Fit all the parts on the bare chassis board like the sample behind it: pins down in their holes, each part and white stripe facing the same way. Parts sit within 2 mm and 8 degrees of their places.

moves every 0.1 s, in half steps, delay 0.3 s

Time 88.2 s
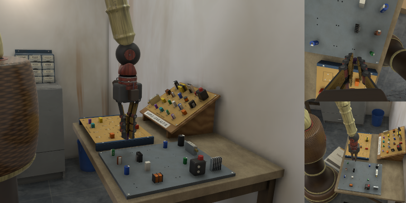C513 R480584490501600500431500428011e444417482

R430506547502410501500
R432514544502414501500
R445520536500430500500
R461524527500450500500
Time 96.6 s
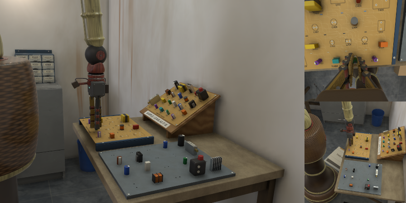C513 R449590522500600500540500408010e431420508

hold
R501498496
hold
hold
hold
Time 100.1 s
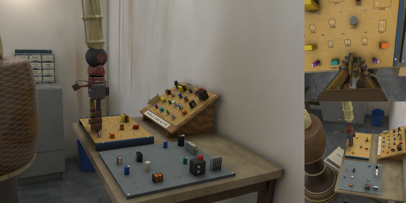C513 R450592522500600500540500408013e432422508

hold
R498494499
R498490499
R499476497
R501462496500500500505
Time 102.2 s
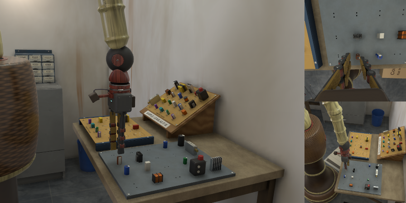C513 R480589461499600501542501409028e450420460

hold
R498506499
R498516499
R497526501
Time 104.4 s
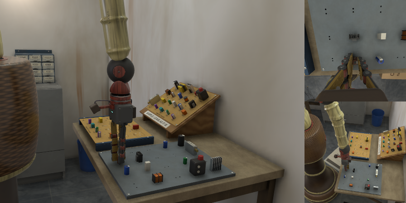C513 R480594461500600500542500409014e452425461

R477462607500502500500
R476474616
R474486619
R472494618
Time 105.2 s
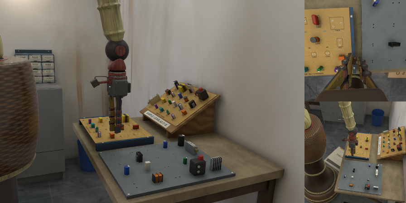C513 R472584503500600499541499409014e441416491

R473502621
R474506619503502502500
R475514618
R476518612
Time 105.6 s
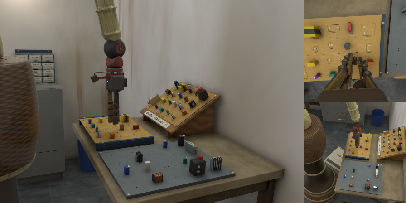C513 R466584529501600499541499409014e434418507

R480520592
R485518567
R493512536
R498506511
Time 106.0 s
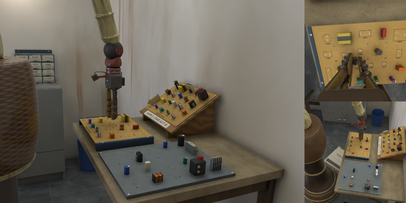C513 R461588553500600499540499408014e430424521

hold
hold
hold
hold
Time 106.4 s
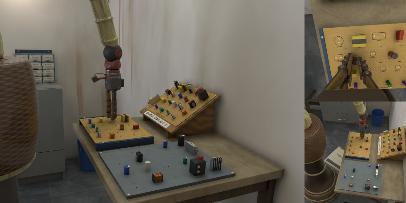C513 R460590558500600500540500408014e429427524

hold
R501500496
R501502496500502500500
R498504496
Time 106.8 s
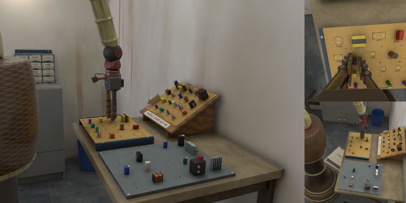C513 R460590558500600500540500408014e429427524

hold
hold
R499498494
R501498496
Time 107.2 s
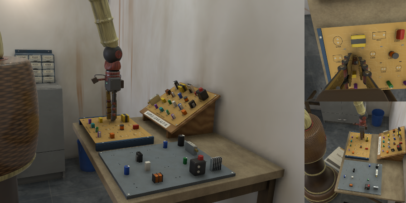C513 R460591558500600500539500408014e429428525

R503498495
R501498498
R502498501
R500502500
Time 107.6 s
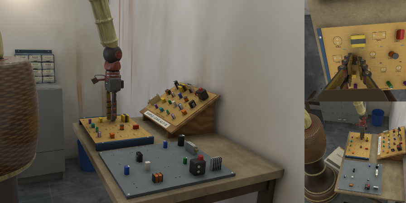C513 R460591557500600500539500408014e430428524

R499506497
R498504496
hold
hold
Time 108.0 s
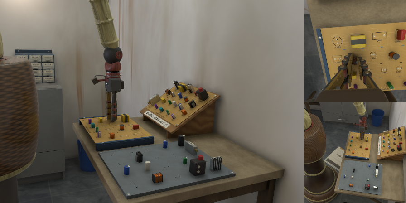C513 R460592558500600500539500408014e430429525

R499500497500500500511
hold
hold
hold
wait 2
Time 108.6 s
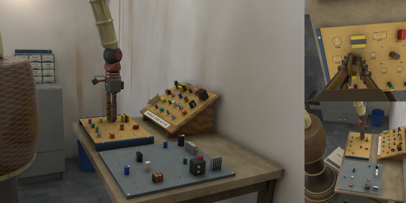C513 R460592558500600500539500408014e430429525

R499494497
R499488497
R499478497
R501462496
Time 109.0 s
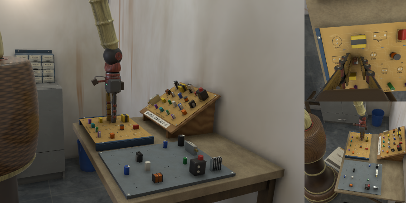C513 R460593558500600500539500408025e430429525

R506448492500500500503
R521442476
R541446456
R567464432
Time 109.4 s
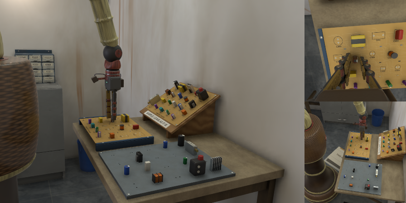C513 R460587557500600500539500408025e428423522

R584482417500498500500
R590494408
R590496408
R590498408498498499500
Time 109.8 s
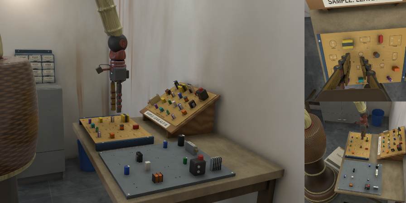C513 R471578547500600500539500408028e434418512

R588500407
R588508407
R590516408498498499500
R589528410
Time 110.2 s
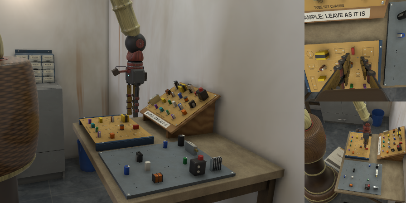C513 R491578527500600501541501409028e445420499

R582538415
R565538431
R545532451
R521520476
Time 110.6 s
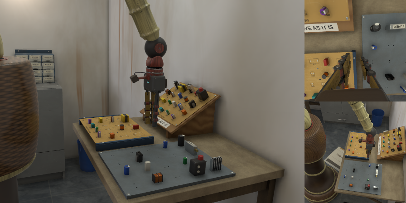C513 R510583507499600501542501409028e456429487

R504508493
hold
hold
hold
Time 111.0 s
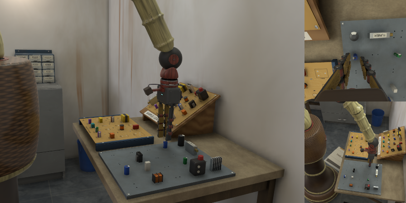C513 R519589498499600501542501409028e461434483

hold
R498498499
hold
R496496502
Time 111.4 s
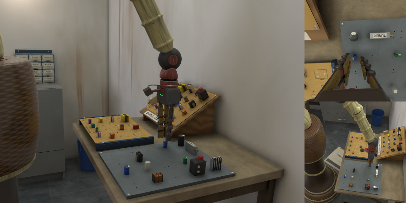C513 R519589498500600500542500409028e461434483

R496496502
hold
hold
R497506501
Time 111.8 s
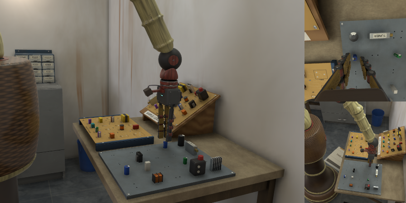C513 R519590499500600500542500409028e461434484

R497516501
R496524499
R497524501500498500480
R497518501
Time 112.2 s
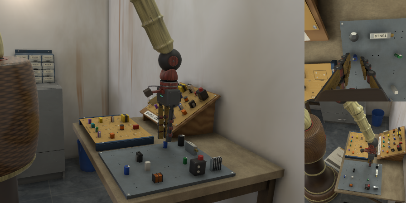C513 R519592499500600500542500409028e461436484

R496510499
R498502499
hold
R497498501
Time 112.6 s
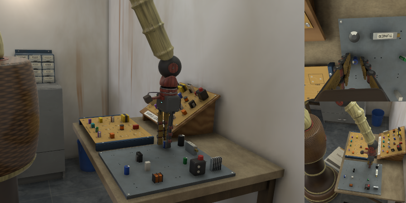C513 R519596499499600500542500409026e463440484

hold
R497500501
hold
hold
